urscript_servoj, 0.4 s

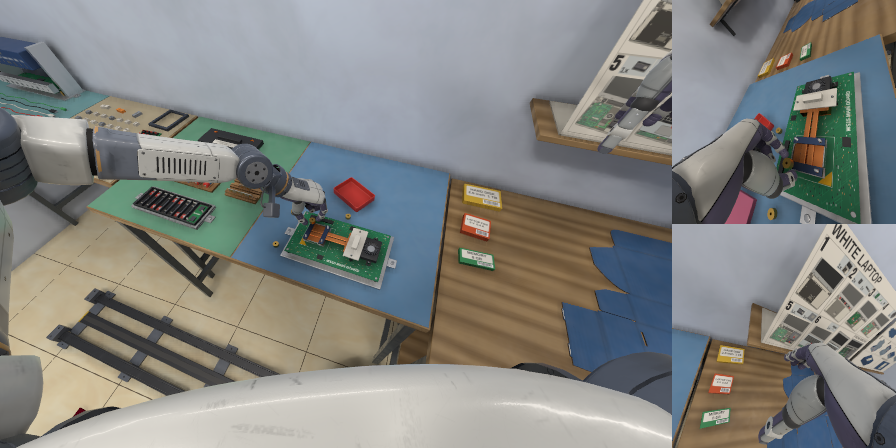R joints 135 83 -100 121 -106 114 -102, 410 -449 367, 0 0 -100, 62 -79 0, 96, tips 15 -12 123, 21 106 124, 4 106 125, -13 107 122, -28 104 102. L joints 99 29 -122 98 108 -26 -22, 516 22 62, 0 0 -100, -23 97 0, 10, tips 15 -28 124, 15 -64 125, 7 -43 74, -10 -40 66, -21 -39 60. Torso joints 692. Base. Head -5 54. Camera 123 -6 574, 59 -5 -81, -9 -100 0
servoj([2.3631, 1.4464, -1.7517, 2.1172, -1.8575, 1.9842, -1.7852]) # right
rq_move(0) # right
set_thumb([0.015, -0.012, 0.123]) # right
set_index([0.021, 0.106, 0.124]) # right
set_middle([0.004, 0.106, 0.125]) # right
set_ring([-0.013, 0.107, 0.122]) # right
set_little([-0.028, 0.104, 0.102]) # right
servoj([1.7233, 0.5094, -2.1292, 1.7182, 1.8922, -0.4530, -0.3767]) # left
rq_move(227) # left
set_thumb([0.015, -0.028, 0.124]) # left
set_index([0.015, -0.064, 0.125]) # left
set_middle([0.007, -0.043, 0.074]) # left
set_ring([-0.010, -0.040, 0.066]) # left
set_little([-0.021, -0.039, 0.060]) # left
set_torso([0.692])
set_base([0.000, 0.000, 0.0000])
set_head([-0.0885, 0.9408])

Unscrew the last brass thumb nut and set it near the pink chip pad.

servoj([2.3619, 1.4495, -1.7527, 2.1171, -1.8597, 1.9819, -1.7875]) # right
servoj([1.4176, 0.4821, -1.6868, 1.4555, 2.0420, -1.0300, -1.1410]) # left
rq_move(226) # left
set_ring([-0.010, -0.040, 0.065]) # left
set_base([0.000, 0.000, 0.0005])
